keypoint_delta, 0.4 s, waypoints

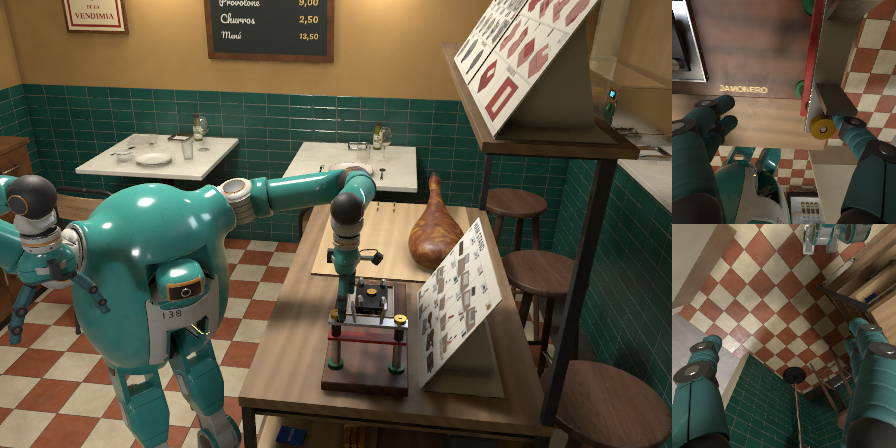R -484 574 815, 0 100 0, 73 0 69, 126, tips 0 -75 146, 12 74 147, -12 74 147. L 29 703 1082, -1 100 0, -10 0 -99, 101, tips 0 60 146, 12 -58 147, -12 -58 147. Base. Camera 1767, 1 42 91, 100 -1 0

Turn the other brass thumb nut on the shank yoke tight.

R500499501501501499501501499i500500500m500500500 L486500501502500504500500495t500499500i500500500m500501500 B500500500
